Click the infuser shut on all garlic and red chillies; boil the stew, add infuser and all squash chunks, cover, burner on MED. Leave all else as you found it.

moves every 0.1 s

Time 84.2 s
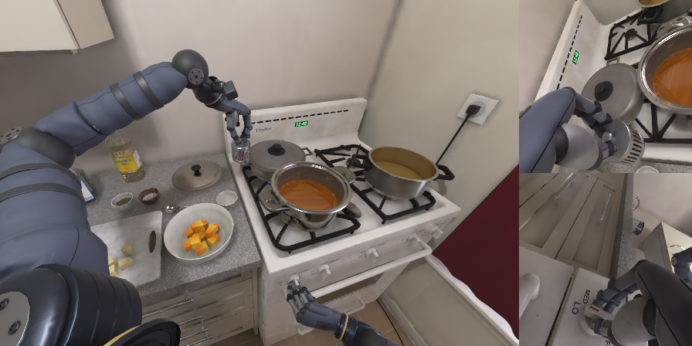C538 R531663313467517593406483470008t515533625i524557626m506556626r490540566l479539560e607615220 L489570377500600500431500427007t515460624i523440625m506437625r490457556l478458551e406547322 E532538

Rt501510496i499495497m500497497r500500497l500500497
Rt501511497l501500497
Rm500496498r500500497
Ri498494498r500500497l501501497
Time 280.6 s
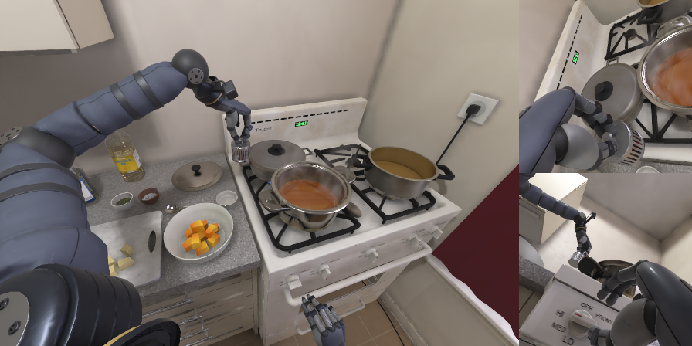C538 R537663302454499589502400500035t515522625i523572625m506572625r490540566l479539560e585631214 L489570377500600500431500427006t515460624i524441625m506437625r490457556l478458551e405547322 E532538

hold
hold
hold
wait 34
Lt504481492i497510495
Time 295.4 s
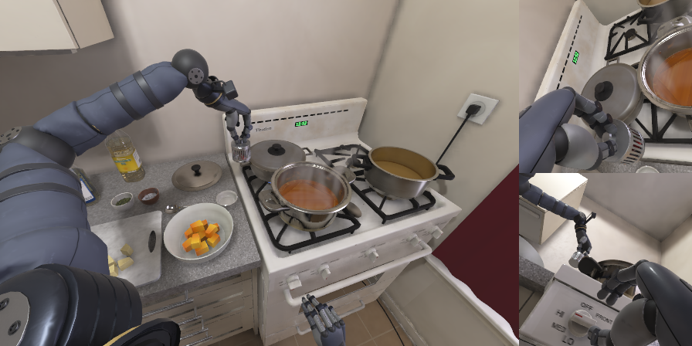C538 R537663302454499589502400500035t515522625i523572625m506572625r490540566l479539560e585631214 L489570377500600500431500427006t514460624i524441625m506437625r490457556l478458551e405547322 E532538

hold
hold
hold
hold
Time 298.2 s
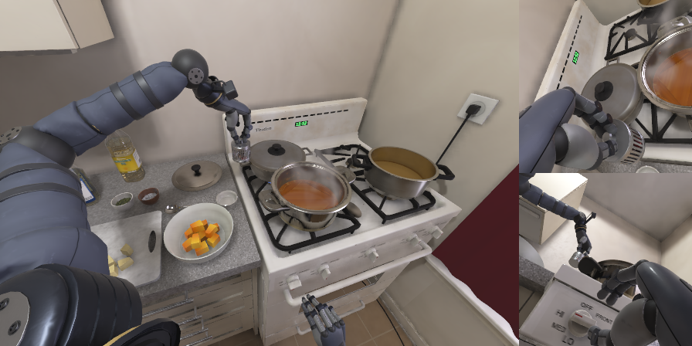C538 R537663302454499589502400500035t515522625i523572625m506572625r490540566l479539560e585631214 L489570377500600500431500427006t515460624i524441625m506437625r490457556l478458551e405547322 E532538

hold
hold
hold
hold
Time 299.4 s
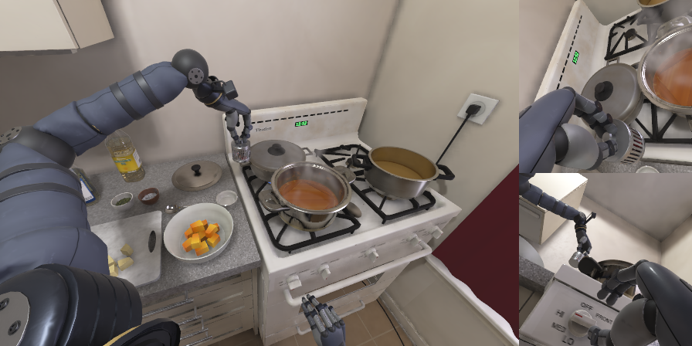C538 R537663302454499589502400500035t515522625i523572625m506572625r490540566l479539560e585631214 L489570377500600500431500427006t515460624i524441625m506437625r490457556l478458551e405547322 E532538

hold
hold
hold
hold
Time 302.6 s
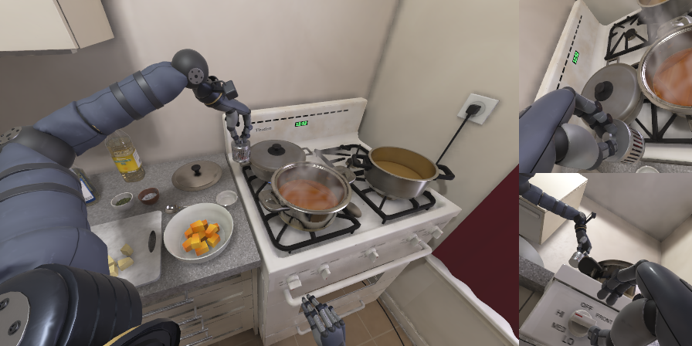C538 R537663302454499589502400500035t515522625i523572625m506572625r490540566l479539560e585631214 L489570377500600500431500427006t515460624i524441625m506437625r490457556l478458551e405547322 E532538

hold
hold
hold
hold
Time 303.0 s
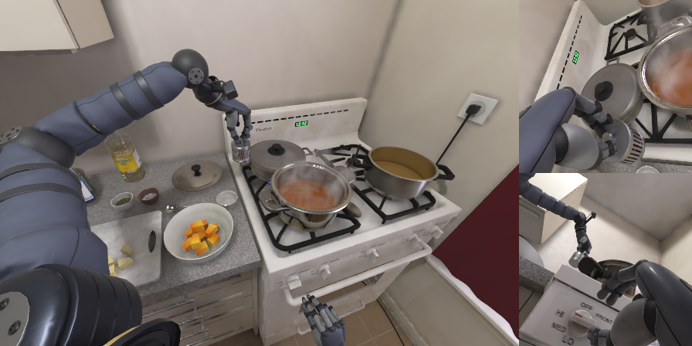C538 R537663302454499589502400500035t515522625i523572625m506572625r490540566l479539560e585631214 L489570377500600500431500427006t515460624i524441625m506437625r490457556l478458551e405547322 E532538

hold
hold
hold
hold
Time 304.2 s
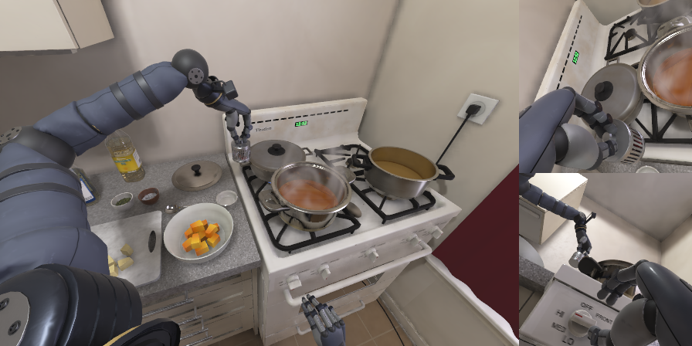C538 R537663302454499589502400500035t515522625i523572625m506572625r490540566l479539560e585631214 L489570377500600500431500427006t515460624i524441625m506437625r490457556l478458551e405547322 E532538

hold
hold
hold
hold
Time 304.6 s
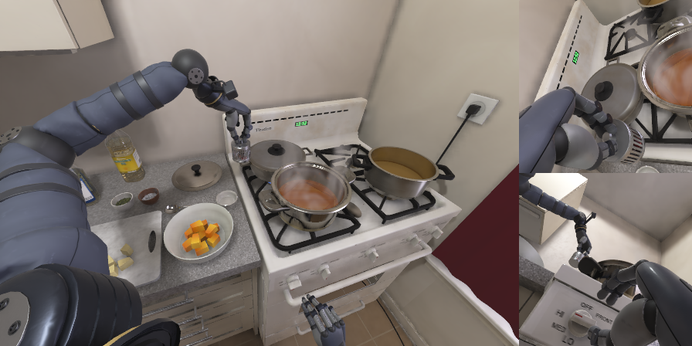C538 R537663302454499589502400500035t515522625i523572625m506572625r490540566l479539560e585631214 L489570377500600500431500427006t515460624i524441625m506437625r490457556l478458551e405547322 E532538

hold
hold
hold
hold
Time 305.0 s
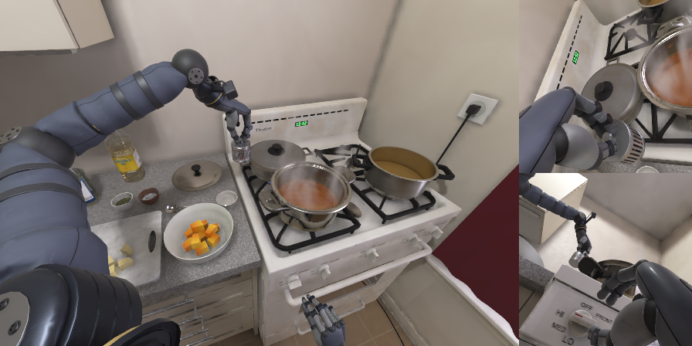C538 R537663302454499589502400500035t515522625i523572625m506572625r490540566l479539560e585631214 L489570377500600500431500427006t515460624i524441625m506437625r490457556l478458551e405547322 E532538

hold
hold
hold
hold
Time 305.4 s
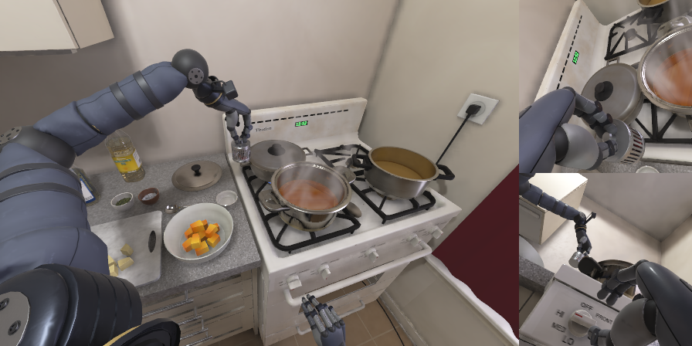C538 R537663302454499589502400500035t515522625i523572625m506572625r490540566l479539560e585631214 L489570377500600500431500427006t515460624i524441625m506437625r490457556l478458551e405547322 E532538

hold
hold
hold
hold
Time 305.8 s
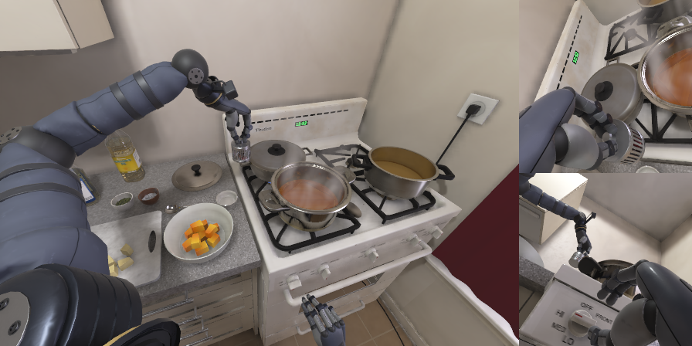C538 R537663302454499589502400500035t515522625i523572625m506572625r490540566l479539560e585631214 L489570377500600500431500427006t515460624i524441625m506437625r490457556l478458551e405547322 E532538

hold
hold
hold
hold
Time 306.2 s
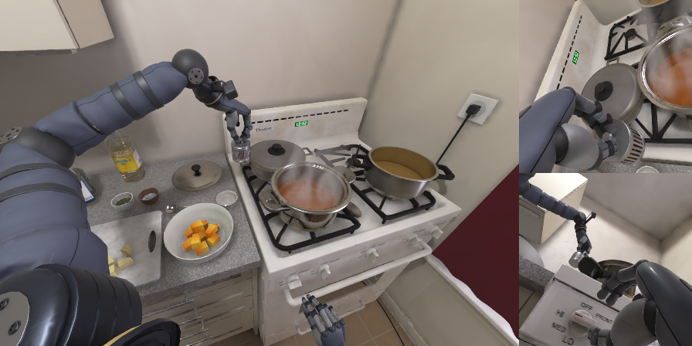C538 R537663302454499589502400500035t515522625i523572625m506572625r490540566l479539560e585631214 L489570377500600500431500427006t515460624i524441625m506437625r490457556l478458551e405547322 E532538

hold
hold
hold
hold
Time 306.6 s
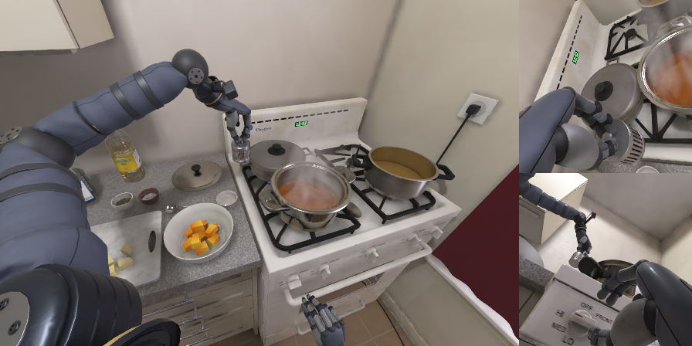C538 R537663302454499589502400500035t515522625i523572625m506572625r490540566l479539560e585631214 L489570377500600500431500427006t515460624i524441625m506437625r490457556l478458551e405547322 E532538

hold
hold
hold
hold
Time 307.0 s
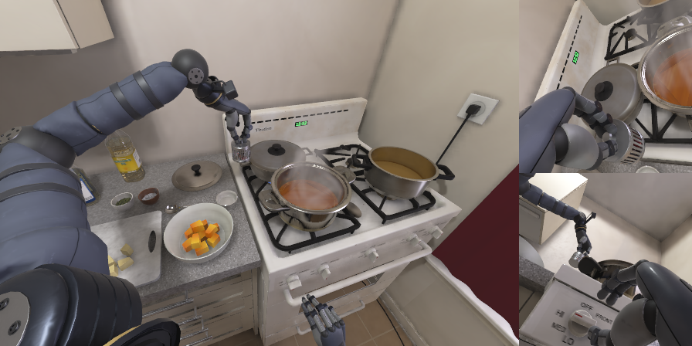C538 R537663302454499589502400500035t515522625i523572625m506572625r490540566l479539560e585631214 L489570377500600500431500427006t515460624i524441625m506437625r490457556l478458551e405547322 E532538

hold
hold
hold
hold
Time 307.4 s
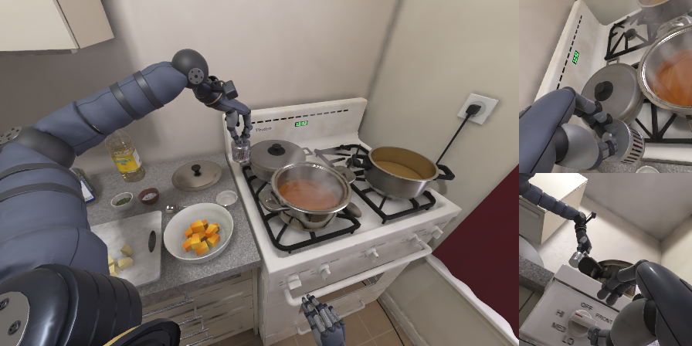C538 R537663302454499589502400500035t515522625i523572625m506572625r490540566l479539560e585631214 L489570377500600500431500427006t515460624i524441625m506437625r490457556l478458551e405547322 E532538

hold
hold
hold
hold
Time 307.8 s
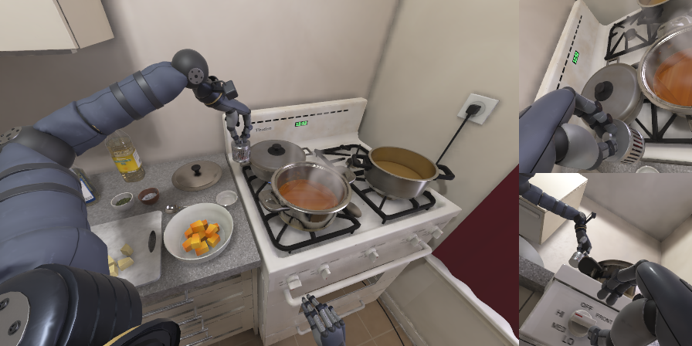C538 R537663302454499589502400500035t515522625i523572625m506572625r490540566l479539560e585631214 L489570377500600500431500427006t515460624i524441625m506437625r490457556l478458551e405547322 E532538

hold
hold
hold
hold
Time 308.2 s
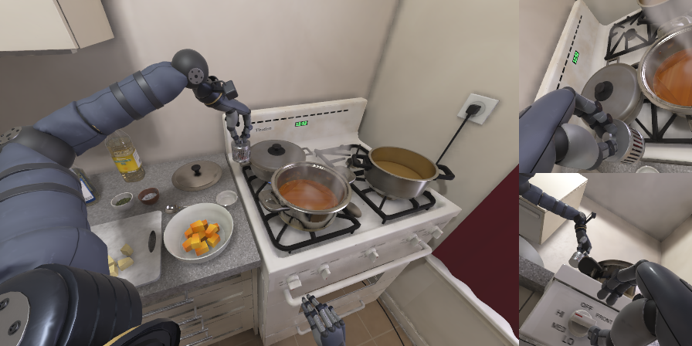C538 R537663302454499589502400500035t515522625i523572625m506572625r490540566l479539560e585631214 L489570377500600500431500427006t515460624i524441625m506437625r490457556l478458551e405547322 E532538

hold
hold
hold
hold
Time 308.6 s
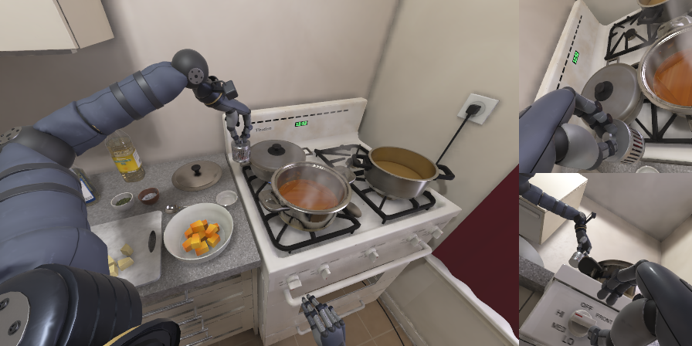C538 R537663302454499589502400500035t515522625i523572625m506572625r490540566l479539560e585631214 L489570377500600500431500427006t515460624i524441625m506437625r490457556l478458551e405547322 E532538

hold
hold
hold
hold
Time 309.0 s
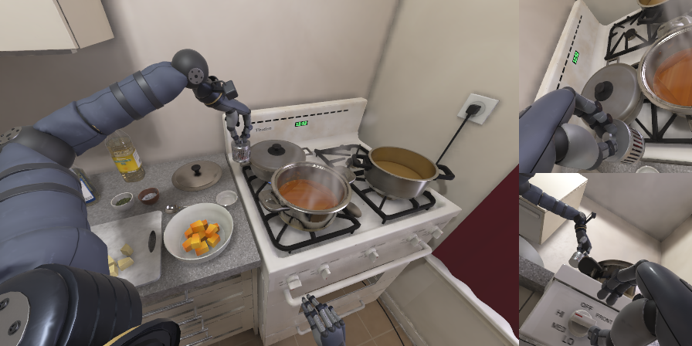C538 R537663302454499589502400500035t515522625i523572625m506572625r490540566l479539560e585631214 L489570377500600500431500427006t515460624i524441625m506437625r490457556l478458551e405547322 E532538

hold
hold
hold
hold
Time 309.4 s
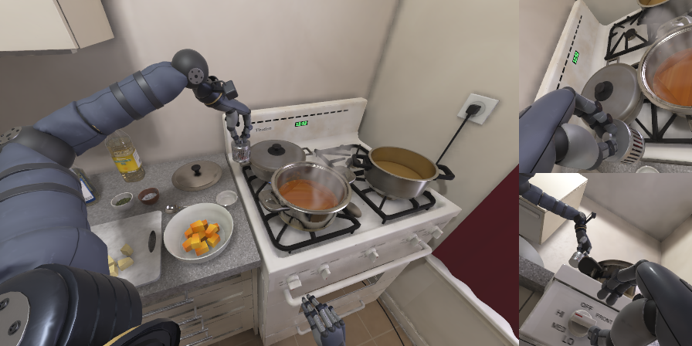C538 R537663302454499589502400500035t515522625i523572625m506572625r490540566l479539560e585631214 L489570377500600500431500427006t515460624i524441625m506437625r490457556l478458551e405547322 E532538

hold
hold
hold
hold
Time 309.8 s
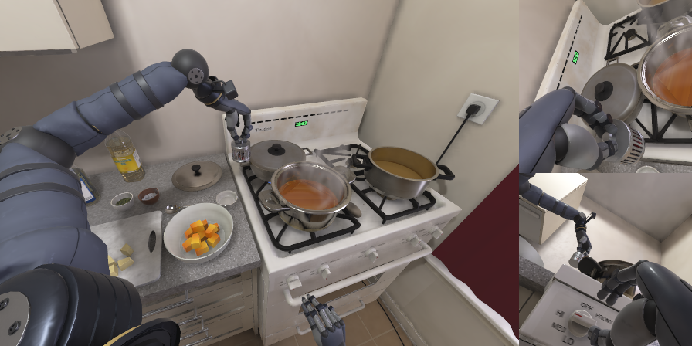C538 R537663302454499589502400500035t515522625i523572625m506572625r490540566l479539560e585631214 L489570377500600500431500427006t515460624i524441625m506437625r490457556l478458551e405547322 E532538

hold
hold
hold
hold
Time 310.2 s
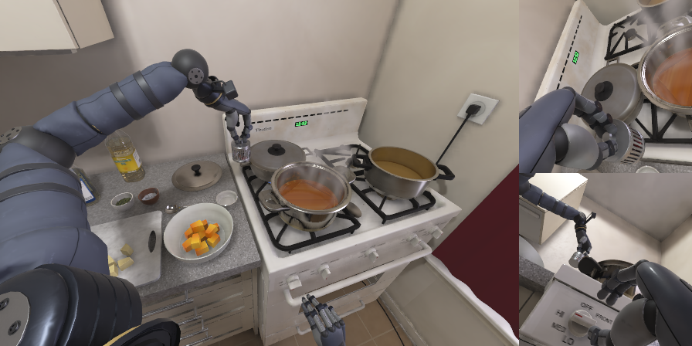C538 R537663302454499589502400500035t515522625i523572625m506572625r490540566l479539560e585631214 L489570377500600500431500427006t515460624i524441625m506437625r490457556l478458551e405547322 E532538

hold
hold
hold
hold
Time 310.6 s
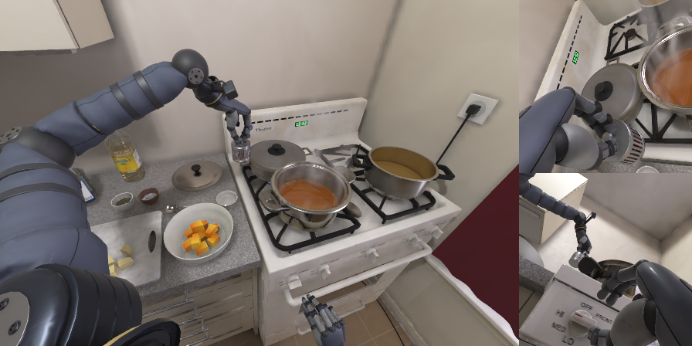C538 R537663302454499589502400500035t515522625i523572625m506572625r490540566l479539560e585631214 L489570377500600500431500427006t515460624i524441625m506437625r490457556l478458551e405547322 E532538

hold
hold
hold
hold
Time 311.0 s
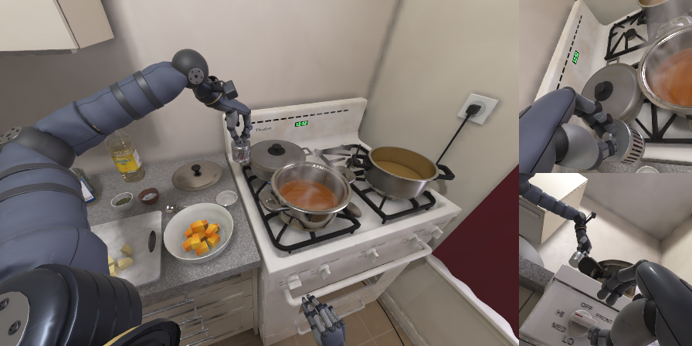C538 R537663302454499589502400500035t515522625i523572625m506572625r490540566l479539560e585631214 L489570377500600500431500427006t515460624i524441625m506437625r490457556l478458551e405547322 E532538

hold
hold
hold
hold
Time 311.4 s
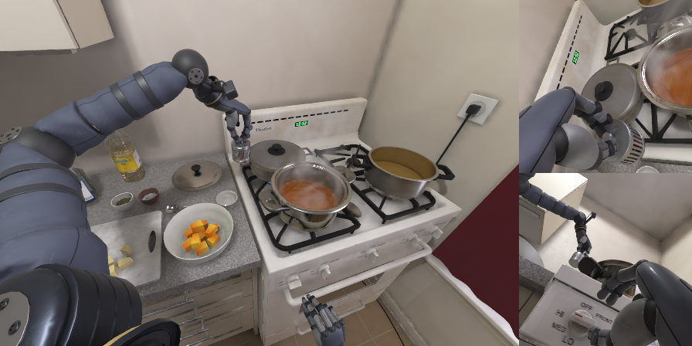C538 R537663302454499589502400500035t515522625i523572625m506572625r490540566l479539560e585631214 L489570377500600500431500427006t515460624i524441625m506437625r490457556l478458551e405547322 E532538

hold
hold
hold
hold
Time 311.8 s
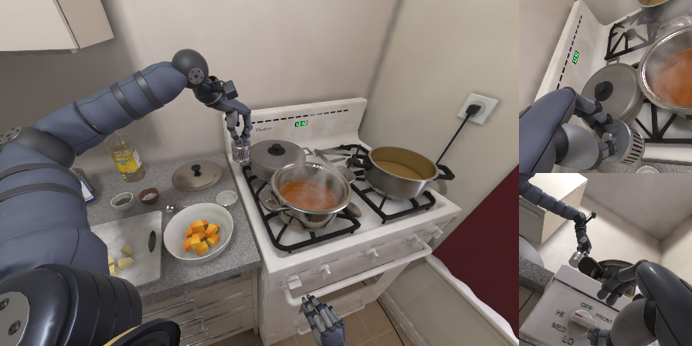C538 R537663302454499589502400500035t515522625i523572625m506572625r490540566l479539560e585631214 L489570377500600500431500427006t515460624i524441625m506437625r490457556l478458551e405547322 E532538

hold
hold
hold
hold
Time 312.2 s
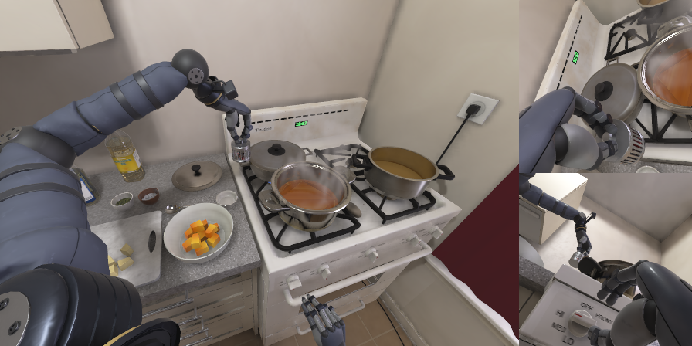C538 R537663302454499589502400500035t515522625i523572625m506572625r490540566l479539560e585631214 L489570377500600500431500427006t515460624i524441625m506437625r490457556l478458551e405547322 E532538

hold
hold
hold
hold
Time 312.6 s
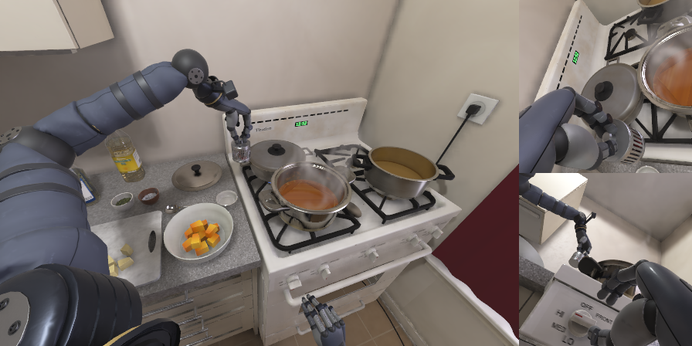C538 R537663302454499589502400500035t515522625i523572625m506572625r490540566l479539560e585631214 L489570377500600500431500427006t515460624i524441625m506437625r490457556l478458551e405547322 E532538

hold
hold
hold
hold
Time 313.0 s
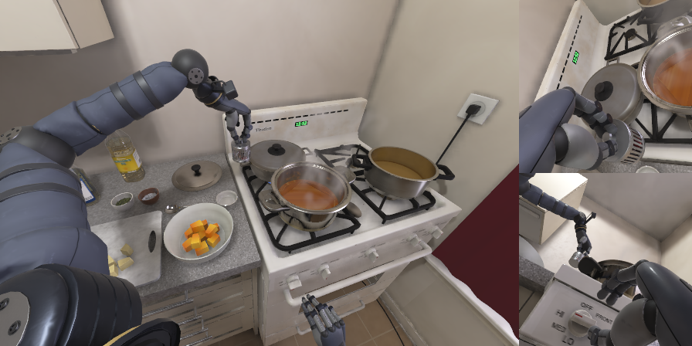C538 R537663302454499589502400500035t515522625i523572625m506572625r490540566l479539560e585631214 L489570377500600500431500427006t515460624i524441625m506437625r490457556l478458551e405547322 E532538

hold
hold
hold
hold
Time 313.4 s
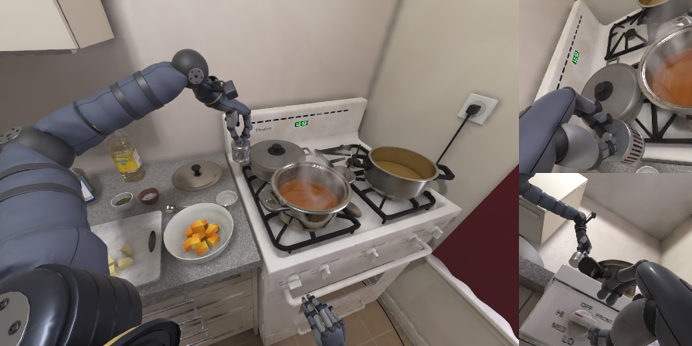C538 R537663302454499589502400500035t515522625i523572625m506572625r490540566l479539560e585631214 L489570377500600500431500427006t515460624i524441625m506437625r490457556l478458551e405547322 E532538

hold
hold
hold
hold
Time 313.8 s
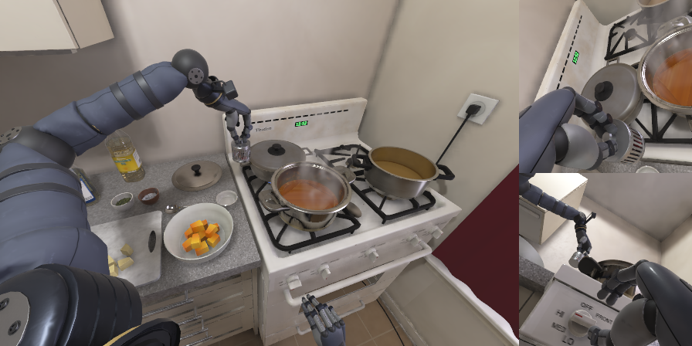C538 R537663302454499589502400500035t515522625i523572625m506572625r490540566l479539560e585631214 L489570377500600500431500427006t515460624i524441625m506437625r490457556l478458551e405547322 E532538

hold
hold
hold
hold
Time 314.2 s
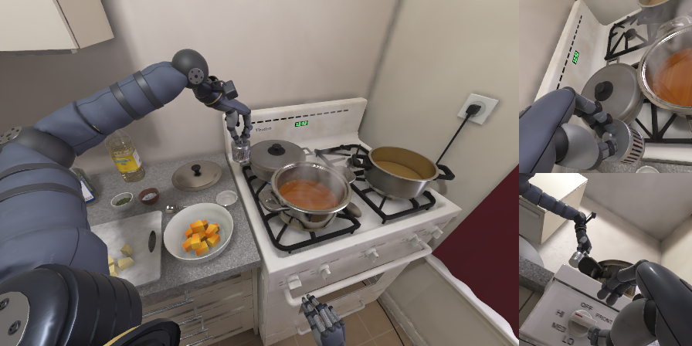C538 R537663302454499589502400500035t515522625i523572625m506572625r490540566l479539560e585631214 L489570377500600500431500427006t515460624i524441625m506437625r490457556l478458551e405547322 E532538

hold
hold
hold
hold
